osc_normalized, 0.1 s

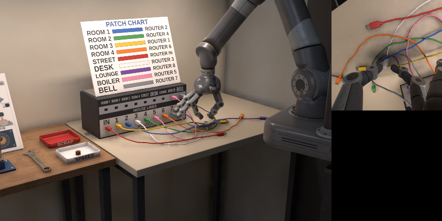R 529 -73 60, 5 -5 -100, 70 71 0, 21, tips 0 -23 176, 30 125 157, 0 21 178, -30 126 156. Base. Camera -401 1374 604, 59 -75 -29, -78 -62 0

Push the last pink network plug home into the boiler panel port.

[-0.001, -0.003, -0.003, 0.000, 0.000, 0.000, 0.72, 0.000, 0.000, 0.000, 0.000, 0.000, 0.000, 0.000, 0.000, 0.000, 0.000, 0.000, 0.000, 0.000, 0.000, 0.000]
